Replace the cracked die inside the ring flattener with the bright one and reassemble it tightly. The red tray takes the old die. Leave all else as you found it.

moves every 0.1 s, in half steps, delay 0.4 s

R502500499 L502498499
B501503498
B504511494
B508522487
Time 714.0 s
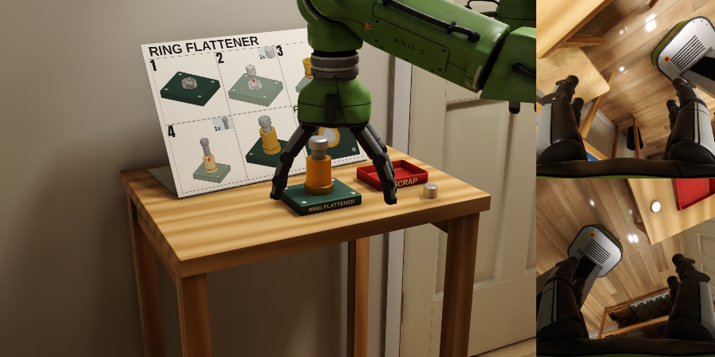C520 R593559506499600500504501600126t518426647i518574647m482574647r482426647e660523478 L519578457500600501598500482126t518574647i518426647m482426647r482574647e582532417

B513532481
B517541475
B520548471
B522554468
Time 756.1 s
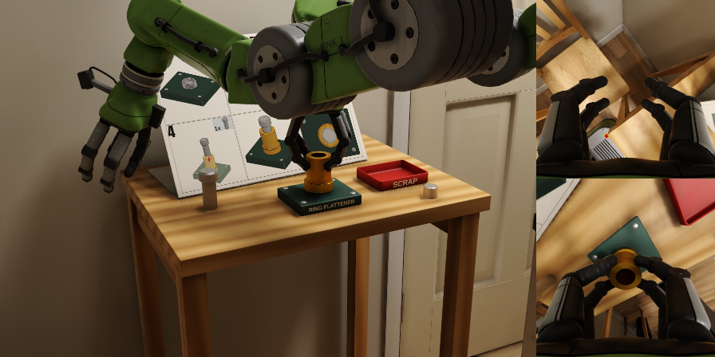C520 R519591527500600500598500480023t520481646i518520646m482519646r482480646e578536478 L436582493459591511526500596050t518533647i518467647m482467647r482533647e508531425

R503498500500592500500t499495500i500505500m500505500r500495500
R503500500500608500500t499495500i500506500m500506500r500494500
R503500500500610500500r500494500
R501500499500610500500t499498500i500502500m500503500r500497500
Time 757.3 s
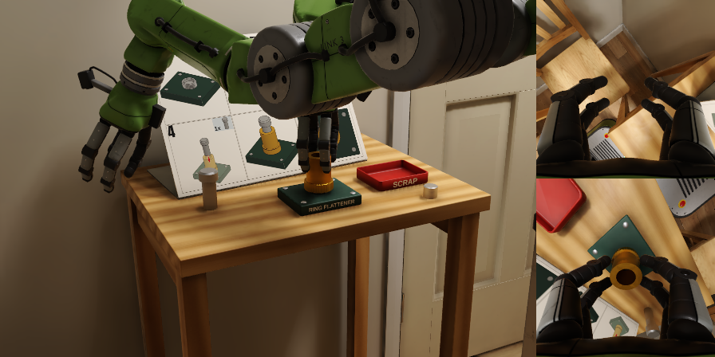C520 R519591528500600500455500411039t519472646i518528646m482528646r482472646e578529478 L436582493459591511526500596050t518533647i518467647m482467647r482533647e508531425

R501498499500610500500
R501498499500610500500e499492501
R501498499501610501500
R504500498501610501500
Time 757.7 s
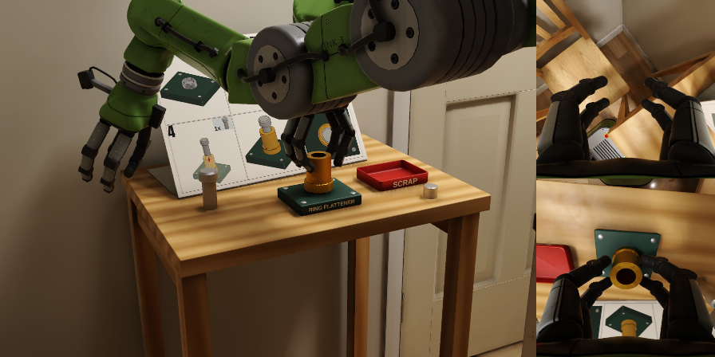C520 R519591528500600500404500473039t519472646i518528646m482528646r482472646e578525478 L436582493459591511526500596050t518533647i518467647m482467647r482533647e508531425

R504500498500610500500
R503498500500610500500
R501496499500610500500e499498501 Le499498501
R501498499500610500500
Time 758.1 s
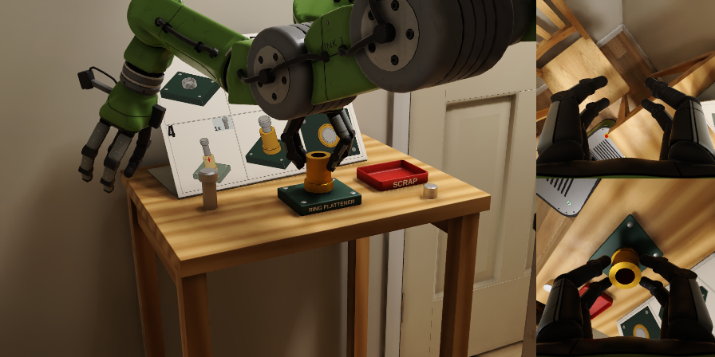C520 R519591528500600500415500553039t519472646i518528646m482528646r482472646e578523478 L436582493459591511526500596050t518533647i518467647m482467647r482533647e508532425

R501500499500610500500
R501498499501610501500
R503498497501610501500
R503498500500610500500
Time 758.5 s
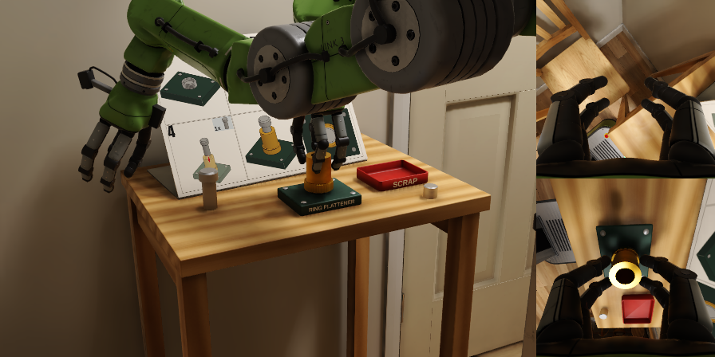C520 R519591528500600500482500598039t519472646i518528646m482528646r482472646e578521478 L436582493459591511526500596050t518533647i518467647m482467647r482533647e508531425

R503498500500610500500
R501498499500610500500
R501498499500602500500
R503500500500564500500
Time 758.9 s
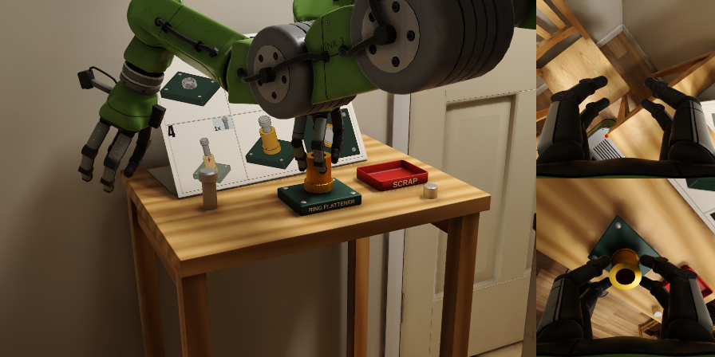C520 R519591528500600500561500579039t519472646i518528646m482528646r482472646e577517478 L436582493459591511526500596050t518533647i518467647m482467647r482533647e508531425

hold
R503498497
hold
R501498499500500500500
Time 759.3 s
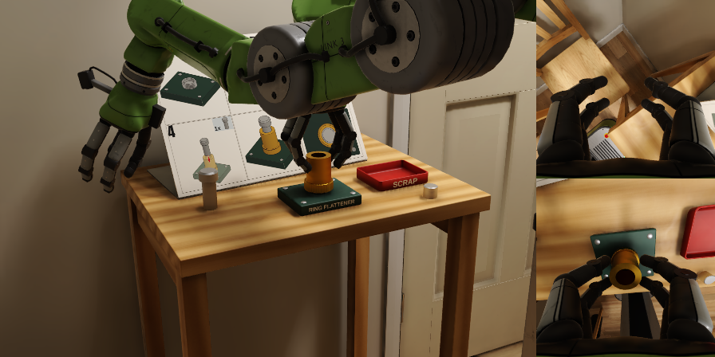C520 R519591528500600500597500523039t519472646i518528646m482528646r482472646e577515479 L436582493459591511526500596050t518533647i518467647m482467647r482533647e508531425

Re504546496
hold
hold
R503498500501496501500t500502500i500498500m500498500r500503500e501510499 Le499498501
R504498498501492501500t500507500i500493500m500492500r500505500e501512499
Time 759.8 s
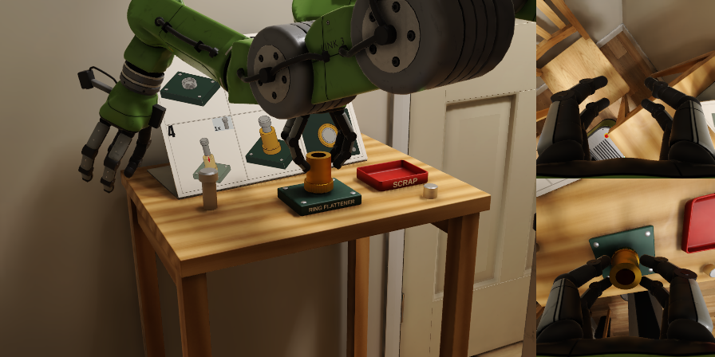C520 R519591528500600500598500521039t519472646i518528646m482528646r482472646e577515479 L436582493459591511526500596050t518533647i518467647m482467647r482533647e508531425

R503500497500488500500t500504500i500491500m500491500e500514500 Le499498501
R501498499500478500500t500504500i500496500m500496500r500505500
R501498499500446500500t500504500i500496500m500496500r500505500
R501498499500412500500t500501500i500501500m500501500r500505500
R501500499500396500500t500503499i500493498m500493498r500507498
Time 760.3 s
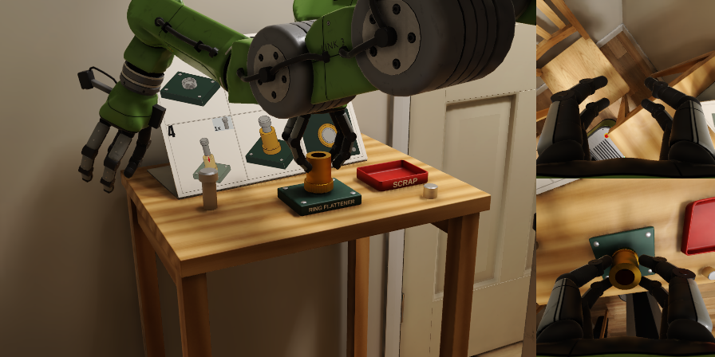C520 R519591528500600500596500527030t519477646i518523646m482523646r482475646e577517478 L436582493459591511526500596050t518533647i518467647m482467647r482533647e508531425

R503500500500392500500t500512495i500479492m500479492r500520492
R503500500500394500500t500521491i500467484m500467484r500531485
R503498500500394500500t499523490i500466483m500466483r500534483
R501498499500392500500i500468484m500468484
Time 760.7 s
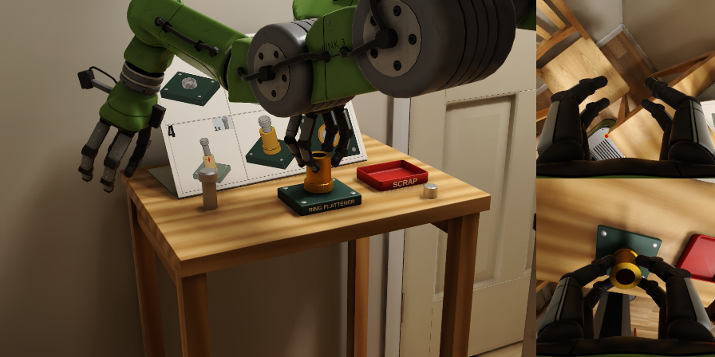C520 R519591528500600500566500575027t519479646i518522646m482522646r482478647e578519478 L436582493459591511526500596050t518533647i518467647m482467647r482533647e508531425

R503498497500392500500m500469484
R503496497500394500500
R504496498500394500500
R504498498500394500500
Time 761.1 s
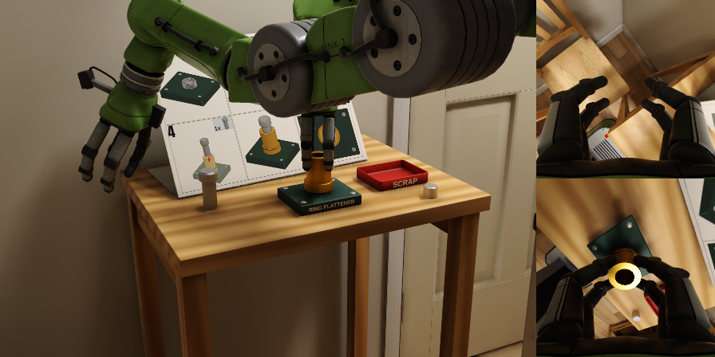C520 R519591528500600500502500600021t520481645i518518645m482518645r482480646e578521478 L436582493459591511526501596050t518533647i518467647m482467647r482533647e508531425

R504496498500392500500
R504496498500394500500
R504494498500394500500
R504494498500392500500
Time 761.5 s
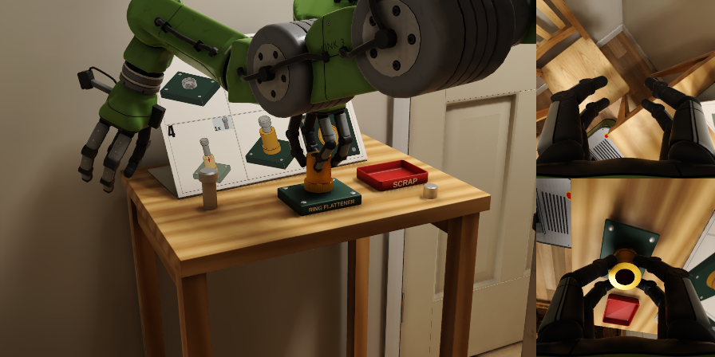C520 R519591528500600500423500563021t520481645i518518645m482518645r482480646e578525478 L435582493459591511526500596050t518533647i518467647m482467647r482533647e508531425

R503492500500394500500
R503492500500394500500
R504490501500394500500
R504490501501392501500
